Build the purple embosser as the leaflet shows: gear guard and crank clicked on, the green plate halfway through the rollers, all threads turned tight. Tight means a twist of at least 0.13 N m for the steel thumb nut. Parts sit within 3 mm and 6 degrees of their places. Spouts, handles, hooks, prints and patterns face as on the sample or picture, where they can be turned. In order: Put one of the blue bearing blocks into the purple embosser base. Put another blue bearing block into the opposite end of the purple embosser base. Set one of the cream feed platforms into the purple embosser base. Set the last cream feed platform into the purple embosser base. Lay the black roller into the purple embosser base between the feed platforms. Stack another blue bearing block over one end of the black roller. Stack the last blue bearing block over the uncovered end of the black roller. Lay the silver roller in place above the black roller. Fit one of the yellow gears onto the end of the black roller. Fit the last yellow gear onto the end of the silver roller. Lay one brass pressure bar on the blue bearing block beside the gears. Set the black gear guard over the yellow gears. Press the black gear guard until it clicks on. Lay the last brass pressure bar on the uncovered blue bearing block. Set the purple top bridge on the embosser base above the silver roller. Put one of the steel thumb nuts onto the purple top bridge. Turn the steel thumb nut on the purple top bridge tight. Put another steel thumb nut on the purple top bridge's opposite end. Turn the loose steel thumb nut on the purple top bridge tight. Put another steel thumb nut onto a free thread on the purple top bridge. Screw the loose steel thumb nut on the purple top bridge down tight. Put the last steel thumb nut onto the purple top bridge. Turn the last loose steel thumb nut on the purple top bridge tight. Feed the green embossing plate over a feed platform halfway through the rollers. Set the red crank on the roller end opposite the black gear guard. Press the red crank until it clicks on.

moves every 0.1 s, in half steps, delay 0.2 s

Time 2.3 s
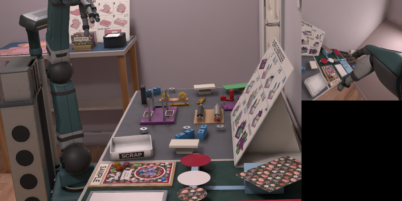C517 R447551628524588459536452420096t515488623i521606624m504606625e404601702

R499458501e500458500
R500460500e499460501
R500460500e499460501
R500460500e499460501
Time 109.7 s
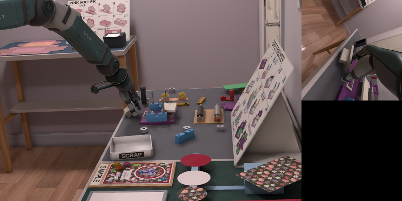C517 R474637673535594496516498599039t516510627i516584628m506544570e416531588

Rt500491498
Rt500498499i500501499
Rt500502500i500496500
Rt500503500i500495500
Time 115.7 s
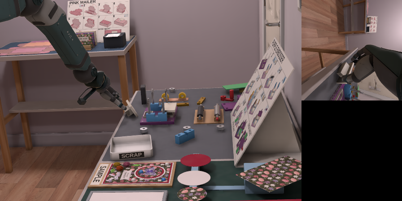C517 R459633680564575516478498598040t515509625i515585625m506544574e408525592

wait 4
R503506503501498496500
R509512505501496493500
R514520505501496490500
R519522507501496490500
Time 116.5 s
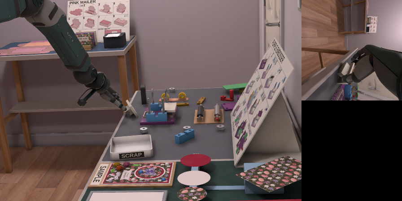C517 R460634680565574517477497597040t515509625i515585625m506544574e408527592

R518522504
R516516504500500497500
R509510503
hold
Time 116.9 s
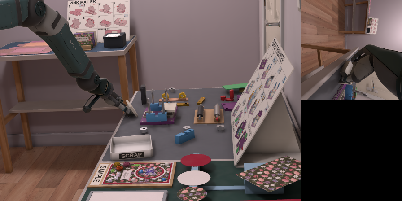C517 R463638681568571519475498597040t515509625i515585625m506544574e409533592

hold
hold
Rt500512500i500488500
hold
Rt500506500i500493500
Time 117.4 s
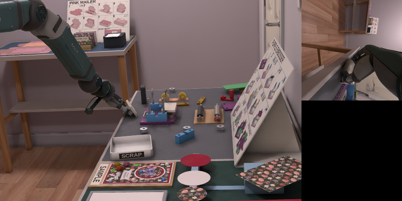C517 R465639682569570519475499597037t515511625i515583626m506544574e410535592

Rt501503499i501497499m500500499
Rt501508499i501493499m500500497
Rt501513498i501488498
Rm500500497
Rt501514498i501487498m500500497
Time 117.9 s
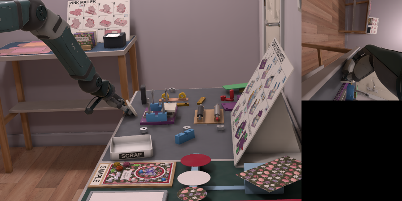C517 R465639682569570519475499597027t515517624i515576625m506544572e410535592

Rm500500497
Rm500500497
Ri501487498m500500497
R501492499501500499500
R501478496501498496500m500500497
R501470487503498491500
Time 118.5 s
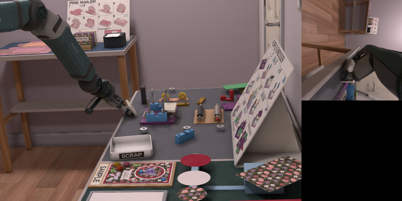C517 R465639682569570519475499597026t515518625i515576625m506544567e410535592

R501466476505496489500
R502476460505496483500m500501498
R503490442506496479500
R502502428508496474500
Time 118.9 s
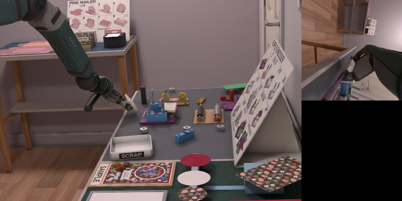C517 R465632677574563523472498596026t515518625i515576625m506544564e410526591

R501504424508496471500
R502506422508498471500
R505506422508500471500
R504510429506500473500
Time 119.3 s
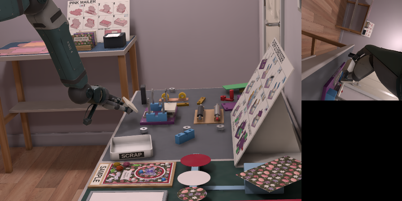C517 R465631663583548528469498595027t515518625i515576625m506545563e412524590

R506516442505502477500
R507522457504502484500
R505526472503502491500
R504518484501502496500
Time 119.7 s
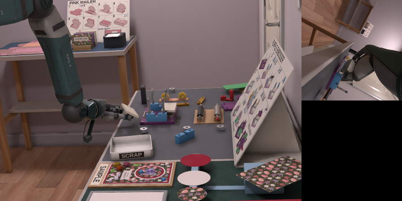C517 R466634650590531530469499595027t515518625i515576625m506545563e415527588

R503508491t500514498
hold
R500500500
hold
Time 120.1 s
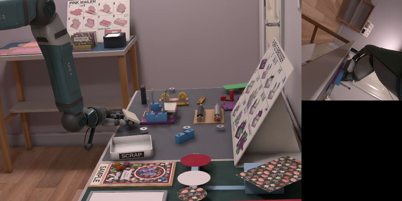C517 R466636646591528529470499595027t515518625i515576625m506545563e417532588

hold
R500500500
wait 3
R500508500
R500518500
R499516499500500497500
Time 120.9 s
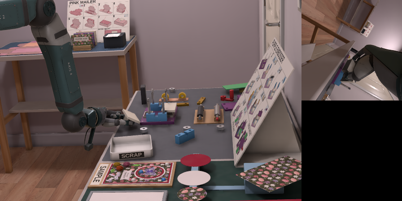C517 R466637647591528529470499595026t515518625i515576625m506545563e417532588

R496510499501498496500
R491508497501498496500
R490506496503498494500
R491504497503498494500
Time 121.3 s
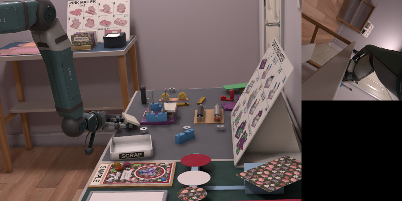C517 R465640646592526530469499595026t513519624i515576625m506545563e417536588

R493504496501498496500
R494504497
hold
hold
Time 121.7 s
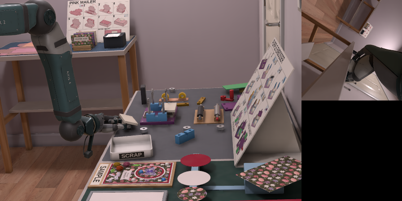C517 R464640646592522531468499595026t512519624i515576625m506545563e416538588

Rt504513498i502486498
hold
hold
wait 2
R499504499
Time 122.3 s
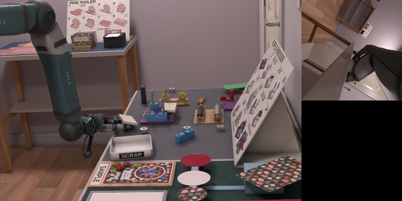C517 R464640646592522531468499595026t512518624i515576625m506545563e416538588

R496506499t505514498
hold
hold
hold
hold
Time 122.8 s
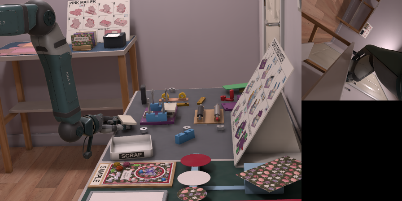C517 R464640646592522531468499595026t512518624i515576625m506545563e416538588

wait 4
Rt506514498
R500502500
hold
R499502499500500500500
hold
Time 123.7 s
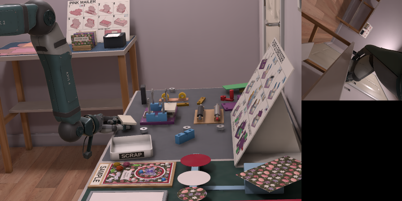C517 R464640646592522531468499595026t513518625i515576625m506545563e416538588

hold
R500500500500500500500
hold
hold
hold
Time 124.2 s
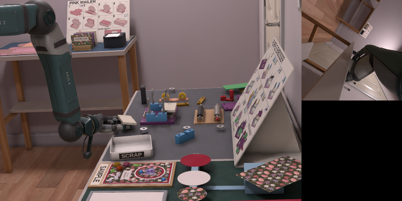C517 R464640646592521531468499595026t514518625i515576625m506545563e416538588

Rt505512498i501489498
Rt502505499i500495499
Rt500499500i500501500
Rt500497500i500503500
Rt500495500i500505500
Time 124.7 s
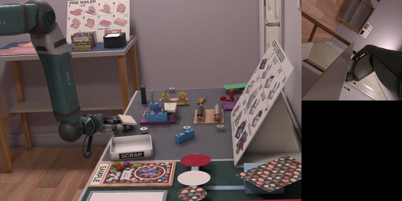C517 R464640646593521531468499595027t514518625i515576625m506545563e416538588

Rt501491500i501509500m500499504
Rt501493500i500506500m500499507
Rt501496500m500498508
Rm500500506
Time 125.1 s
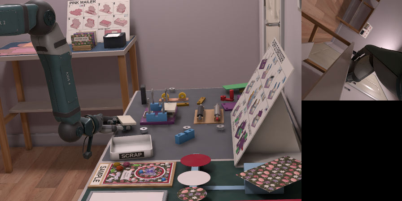C517 R464640646592522531468499595035t514513625i515581625m506544564e416538588

R490500496m500500504
R477502492499498501500m500501503
R466502490499496501500
R461500488500496500500
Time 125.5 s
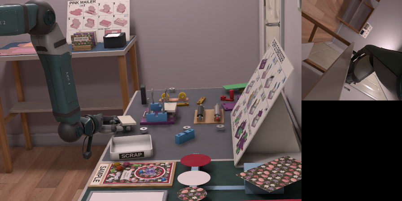C517 R462640645592522532467499595040t515509625i515585625m506543573e415538589

R467492488499496501500
R477486492497498506500
R489472497496500513500
R496460499494504521500
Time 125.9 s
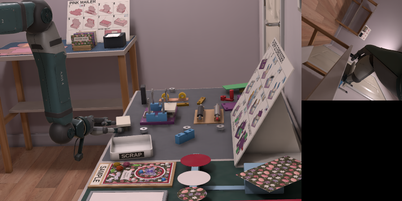C517 R455640643591523534465500594040t515509625i515585625m506544574e413536590

R497452500492504526500
R499452501492506526500
R500462500492506520500
R501476499496504513500
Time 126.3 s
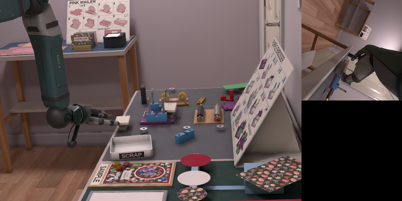C517 R453631643587539531467498594040t515509625i515585625m506544574e412518589

R500488500499502507500
R500496500
hold
hold
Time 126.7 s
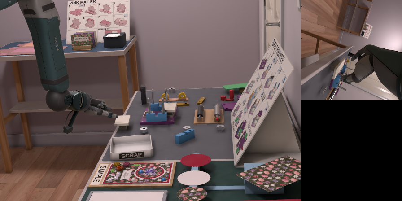C517 R453627642584547528469498595040t515509625i515585625m506544574e412512587

hold
Rt500497500i502505501m499500508
Rt500489500i505510501m499507528
Rt500483499i507518499m499534546
Rt500482498i506513499m501557541
Ri503510498m501548524
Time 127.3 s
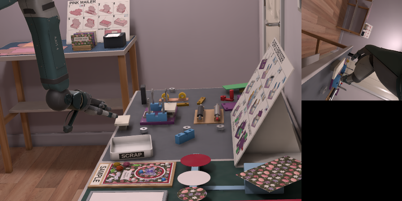C517 R453627642584547528469498595050t515503625i518592626m505545592e412512587

Ri502505499m501531505
Rm500515500
hold
Ri501500500m500505500
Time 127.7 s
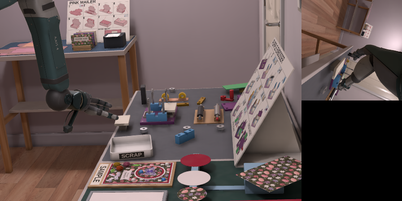C517 R453627642584547528469498595096t515489623i522605624m506597626e412512587

hold
hold
R500494494499502501500t500514502i500492501m500492500
R502488486500504503500t500518502i500488501m500488500
R506488462502508510500i500489500m500488500
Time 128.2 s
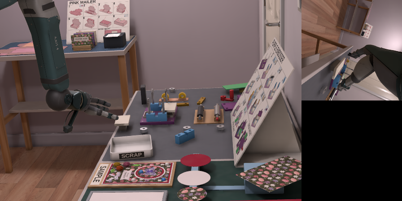C517 R453627642584547528469498595096t515488623i524605624m506606625e412512587

R510494437502514516500t500512500i500494499m500488500
R515496418503520520500t500504500i500493499m500488500
R514498403505526524500t500504500i500496500m500495500
R516498399505528524500i500496500m500495500
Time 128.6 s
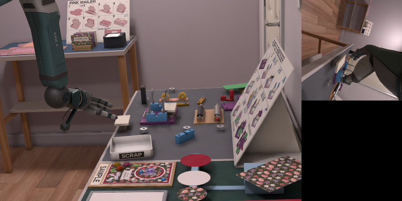C517 R454625632581554522477495597069t515507625i524592626m506591625e415506583

R517498401505528524500i500496500
R519496405506530522500t500505500i500497500m500496500
R519498405506530520500t500501500i500497500m500499500
R517498406506530520500t501507500i500497500m500496500
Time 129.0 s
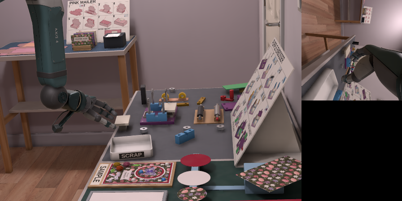C517 R456625613574566510496489599061t515509625i524587626m506585625e420502577

R516498410506530520500t500498500i500499500m500501500
R516498413508530518500
R516498413508532518500
R516498416508532518500
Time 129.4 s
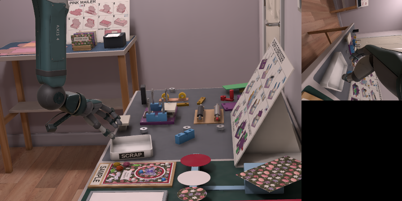C517 R459625593564577498520485597054t515514625i524583626m506582625e426498569

R518498417507532515500
R515500418507532515500
R513500419507532515500
R515498423509532514500
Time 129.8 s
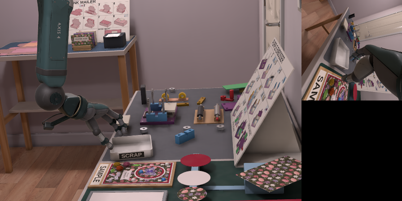C517 R462625573550586489547483586059t515510625i524584626m506584625e433494556

R513498422510534512500
R513500422509534511500
R515500423509534511500
R514498425509534511500
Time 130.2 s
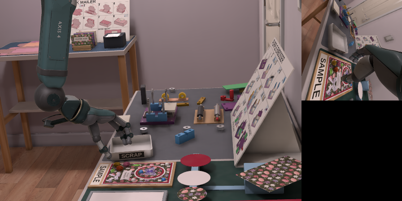C517 R463625556538591485569483571059t515510625i524584626m506584625e438492544

R512498426509534511500
R512500426510534510500
R512500426510534510500
R512500426510534510500
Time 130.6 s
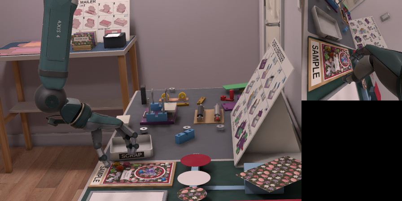C517 R465625543527595484584485553059t515510625i524584626m506584625e439490536

R512498426509534508500
R512500426510534507500
R511500425510534507500
R511500425510534507500
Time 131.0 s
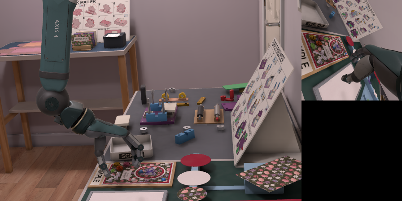C517 R467625527516598486595488529059t515510625i524584626m506584625e440488523

R509500426510534507500
R509500426511534505500
R511500425511534505500
R509500426511532505500
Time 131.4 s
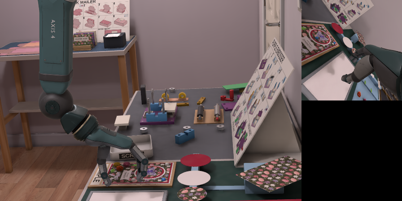C517 R470625510508599493600492499059t515510625i524584626m506584625e439486509

R507498432510530504500
R506498448507522504500
R503500465504514501500
R501500482
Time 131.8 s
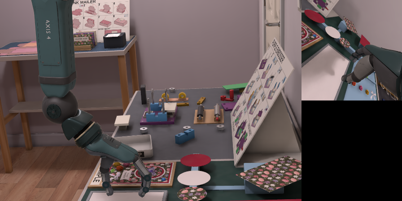C517 R471625498503600499597496478059t515510625i524584626m506584625e437486502

R498500493500502500500
hold
R500500500
hold
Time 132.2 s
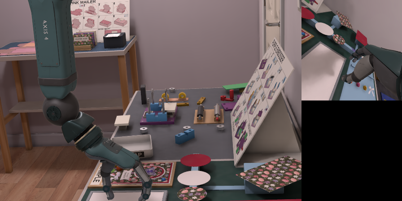C517 R471625493503600501596498471059t515510625i524584626m506584625e436485499

B504500506
B511500517
B519501530
R502500504 B526501542
R500500503 B532501551
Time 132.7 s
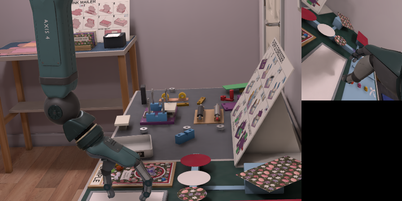C517 R472625497503600501596498473059t515510625i524584626m506584625e437485502

B537502559
B542503568
B546503573
B548503574
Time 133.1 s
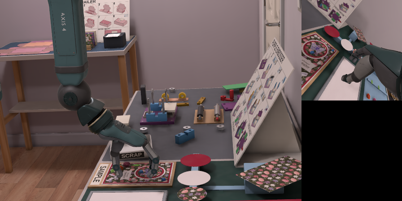C517 R476625526502600502599498488059t515510625i524584626m506584625e440485526

R499498501 B549504577
B548504577
B546503572
B544503567
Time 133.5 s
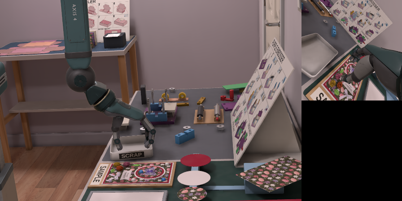C517 R471625577502600502599498514059t515510625i524584626m506584625e436485572

B540503563
R500500500 B535502555
B528502543
R500500497 B521501533
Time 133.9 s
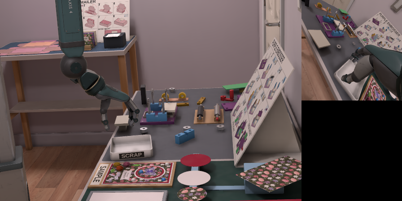C517 R460625612501600502595498532059t515510625i524584626m506584625e428485595

B514501522
B507501510
R501500499 B506501498
B515500484
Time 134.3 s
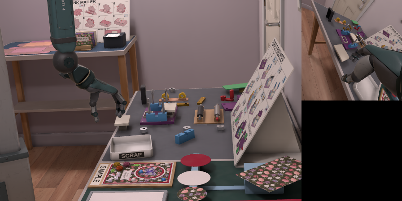C517 R451625630501600502591498542059t515510625i524584626m506584625e421485611

B528500470
B540499456
R500500503 B550498444
B557497436
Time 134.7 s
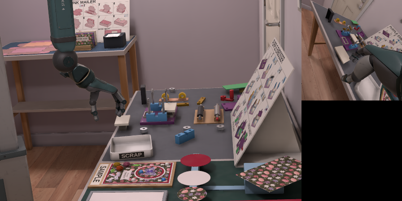C517 R451625634501600502593498537059t515510625i524584626m506584625e420485618

B562496432
R500500500 B563496430
B562496432
B558496437
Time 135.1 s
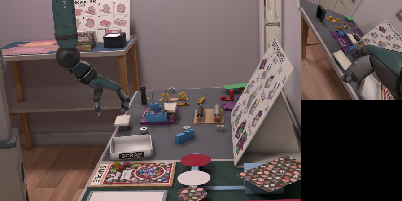C517 R455625639502600502598498522059t515510625i524584626m506584625e421485627

B552497444
B543497455
B531498467
R500500497 B518499481
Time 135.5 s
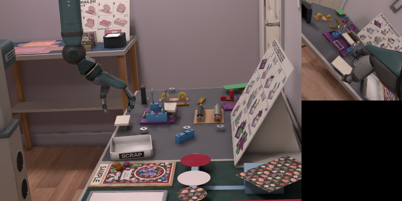C517 R459625645502600501600498503059t515510625i524584626m506584625e424485639

hold
R500500500
hold
hold
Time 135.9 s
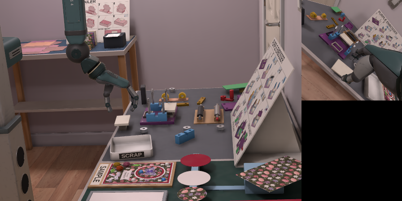C517 R462625647502600501600498496059t515510625i524584626m506584625e426485644

R504504501
R507508498500502500500
R506506500
hold
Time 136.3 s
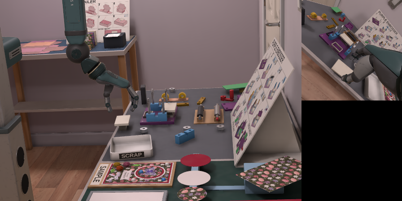C517 R462626647502600502600498496059t515510625i524584626m506584625e426486644

R500500500500500500500
hold
R500500500
hold
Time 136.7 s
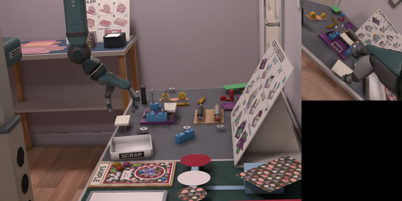C517 R463626647502600502600498496059t515510625i524584626m506584625e427486644

hold
hold
R499508499
R497520500
R497530500
